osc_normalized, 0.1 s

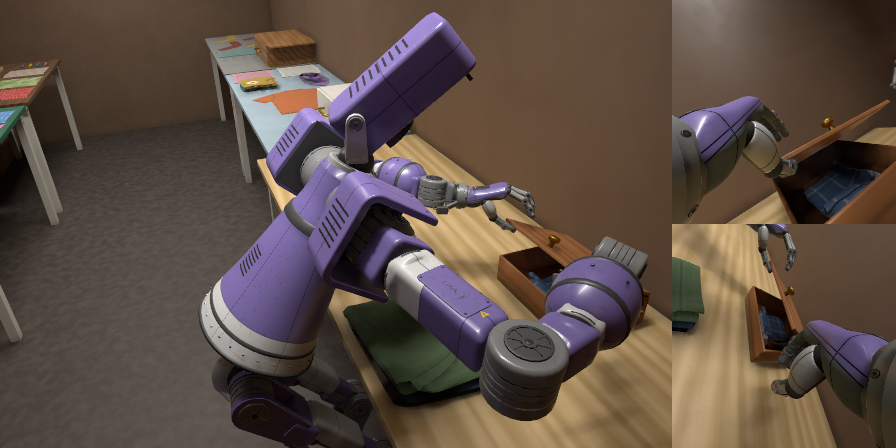R 474 -270 158, 14 0 -99, 56 82 8, 28, tips 15 25 124, 21 68 125, 4 69 125, -12 69 122. L 528 45 187, 57 -48 -67, -66 21 -72, 40, tips 15 -19 124, 21 -74 125, 4 -74 125, -13 -75 121. Base. Camera -191 -893 820, 23 84 -49, 95 -29 -5

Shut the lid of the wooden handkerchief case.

[0.000, 0.000, 0.000, 0.000, 0.000, 0.000, 0.41, 0.000, 0.000, 0.000, 0.000, 0.000, 0.000, 0.000, 0.000, 0.000, 0.000, 0.000, 0.000, -0.033, -0.008, -0.051, 0.040, -0.034, -0.023, 0.20, 0.000, 0.000, 0.000, 0.000, 0.000, 0.000, 0.000, 0.000, 0.000, 0.000, 0.000, 0.000, 0.000, 0.000, 0.000]
